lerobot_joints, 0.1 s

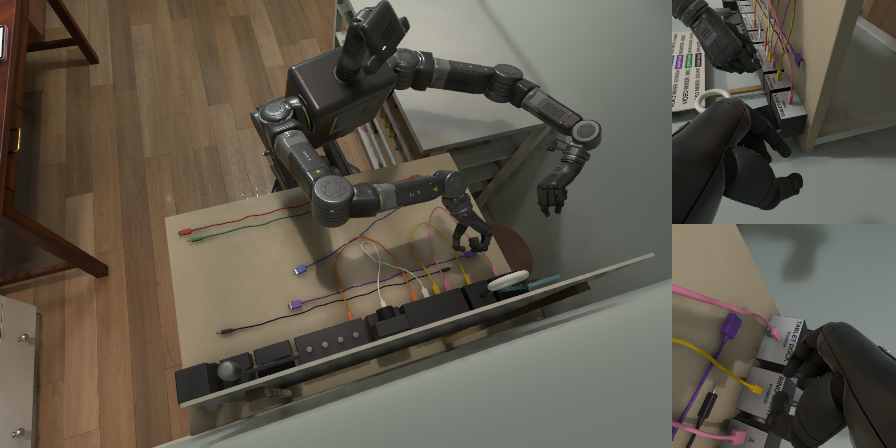R joints 117 8 -98 84 53 -66 13, 662 42 87, 56 -44 -70, 55 83 -8, 7, tips 18 31 106, 18 63 107, 6 43 74, -10 40 66, -22 39 59. L joints 101 54 -72 60 131 -68 -124, 696 334 111, 75 -22 -63, 27 96 0, 9, tips 15 -30 125, 15 -64 126, 6 -44 74, -10 -40 66, -22 -39 60. Torso joints 131. Base. Camera 728 -499 997, -33 28 -90, 54 84 6
{"right_j1.pos": 117.2, "right_j2.pos": 8.4, "right_j3.pos": -97.7, "right_j4.pos": 83.8, "right_j5.pos": 52.5, "right_j6.pos": -66.1, "right_j7.pos": 13.3, "right_grip.pos": 7, "right_thumb_x.pos": 18.0, "right_thumb_y.pos": 30.9, "right_thumb_z.pos": 105.9, "right_index_x.pos": 17.8, "right_index_y.pos": 62.7, "right_index_z.pos": 107.5, "right_middle_x.pos": 6.1, "right_middle_y.pos": 43.3, "right_middle_z.pos": 73.7, "right_ring_x.pos": -9.9, "right_ring_y.pos": 40.0, "right_ring_z.pos": 66.3, "right_little_x.pos": -21.7, "right_little_y.pos": 39.5, "right_little_z.pos": 59.2, "left_j1.pos": 101.2, "left_j2.pos": 54.1, "left_j3.pos": -72.2, "left_j4.pos": 60.1, "left_j5.pos": 130.8, "left_j6.pos": -68.0, "left_j7.pos": -124.1, "left_grip.pos": 10, "left_thumb_x.pos": 15.2, "left_thumb_y.pos": -29.7, "left_thumb_z.pos": 124.8, "left_index_x.pos": 15.1, "left_index_y.pos": -64.2, "left_index_z.pos": 125.9, "left_middle_x.pos": 6.4, "left_middle_y.pos": -43.7, "left_middle_z.pos": 74.2, "left_ring_x.pos": -9.7, "left_ring_y.pos": -40.5, "left_ring_z.pos": 66.2, "left_little_x.pos": -21.7, "left_little_y.pos": -38.8, "left_little_z.pos": 59.6, "t1.pos": 130.7, "forward.pos": 0.0, "left.pos": 0.0, "turn_left.pos": 0.0}

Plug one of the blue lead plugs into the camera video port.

{"right_j1.pos": 118.0, "right_j2.pos": 9.7, "right_j3.pos": -97.8, "right_j4.pos": 87.2, "right_j5.pos": 51.8, "right_j6.pos": -70.4, "right_j7.pos": 17.3, "right_grip.pos": 7, "right_thumb_x.pos": 18.4, "right_thumb_y.pos": 30.7, "right_thumb_z.pos": 106.0, "right_index_x.pos": 17.8, "right_index_y.pos": 62.4, "right_index_z.pos": 107.3, "right_middle_x.pos": 5.7, "right_middle_y.pos": 43.7, "right_middle_z.pos": 73.2, "right_ring_x.pos": -10.0, "right_ring_y.pos": 40.1, "right_ring_z.pos": 65.7, "right_little_x.pos": -21.4, "right_little_y.pos": 39.7, "right_little_z.pos": 58.9, "left_j1.pos": 101.2, "left_j2.pos": 54.1, "left_j3.pos": -72.2, "left_j4.pos": 60.1, "left_j5.pos": 130.8, "left_j6.pos": -68.0, "left_j7.pos": -124.1, "left_grip.pos": 10, "left_thumb_x.pos": 15.1, "left_thumb_y.pos": -29.7, "left_thumb_z.pos": 124.8, "left_index_x.pos": 15.0, "left_index_y.pos": -64.1, "left_index_z.pos": 125.9, "left_middle_x.pos": 6.3, "left_middle_y.pos": -43.8, "left_middle_z.pos": 73.5, "left_ring_x.pos": -9.7, "left_ring_y.pos": -40.5, "left_ring_z.pos": 66.3, "left_little_x.pos": -21.5, "left_little_y.pos": -38.8, "left_little_z.pos": 59.7, "t1.pos": 130.7, "forward.pos": 0.0, "left.pos": -0.1, "turn_left.pos": 0.0}
